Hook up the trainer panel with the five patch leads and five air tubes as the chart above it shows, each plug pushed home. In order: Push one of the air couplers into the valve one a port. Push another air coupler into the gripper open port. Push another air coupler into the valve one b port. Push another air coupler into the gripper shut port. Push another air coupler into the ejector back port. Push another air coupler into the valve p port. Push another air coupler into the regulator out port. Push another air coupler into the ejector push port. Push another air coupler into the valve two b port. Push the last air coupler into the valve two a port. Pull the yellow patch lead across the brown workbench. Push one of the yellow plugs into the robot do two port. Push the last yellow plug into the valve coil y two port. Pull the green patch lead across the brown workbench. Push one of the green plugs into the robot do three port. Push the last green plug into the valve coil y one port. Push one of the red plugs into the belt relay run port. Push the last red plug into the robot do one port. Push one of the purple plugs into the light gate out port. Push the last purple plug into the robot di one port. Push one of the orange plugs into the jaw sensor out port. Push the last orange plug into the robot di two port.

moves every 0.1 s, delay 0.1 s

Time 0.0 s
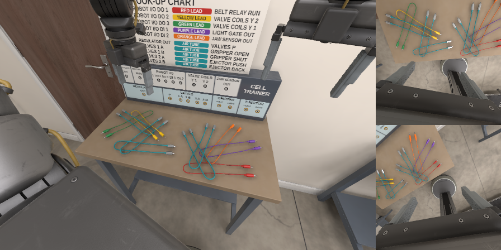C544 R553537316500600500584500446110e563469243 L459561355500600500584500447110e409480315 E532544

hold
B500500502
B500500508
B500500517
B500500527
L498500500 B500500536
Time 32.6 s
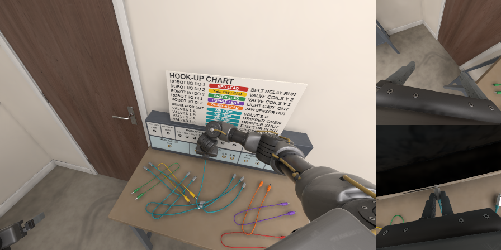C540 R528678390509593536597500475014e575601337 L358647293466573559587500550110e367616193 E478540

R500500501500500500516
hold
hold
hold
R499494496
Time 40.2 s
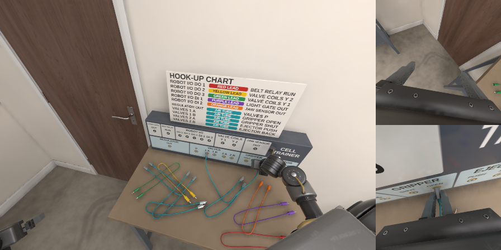C540 R597677373515581556597499476014e604637270 L358647293466573560587500550110e367616194 E478540

R501500505
R500500501
R500499500
hold
hold
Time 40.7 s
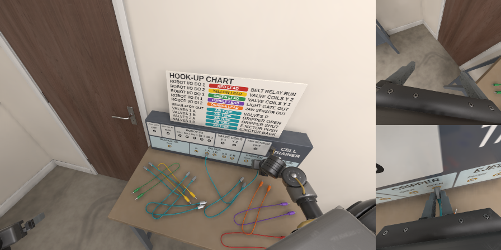C540 R596677372515581557597500475014e604636268 L358647293466573559587500550110e367616193 E478540

R499499501500500500516
hold
hold
hold
R500498498
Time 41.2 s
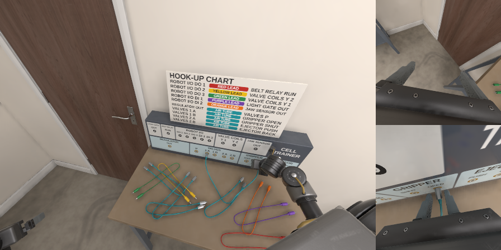C540 R596677373515581557597500475030e604637268 L358647293466573559587500550110e367616193 E478540

R498486493
R493475488499503501500
R482475486496512502500
R470485486491522503500
R462497485488528505500e410519531
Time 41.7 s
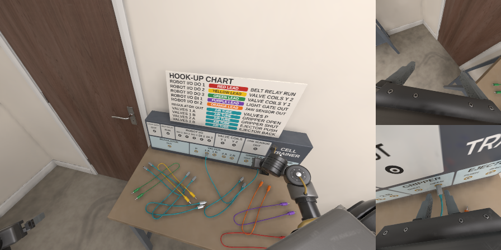C540 R594670369517582555595501470030e595641269 L358647293466573559587500550110e367616193 E478540

R460505484487530507500
R464513483488529507500
R468519483490527507500
R478524487493520506500
R486526493496513504500
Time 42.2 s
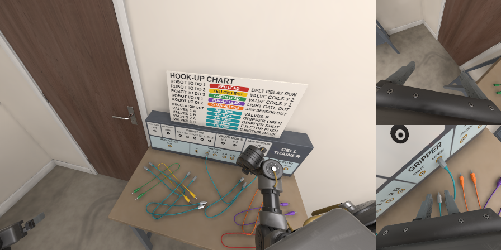C540 R577673361527592529573500431030e567646278 L358647293466573559587500550110e368616193 E478540

R494519497498506502500
hold
hold
hold
R499509499500499500490
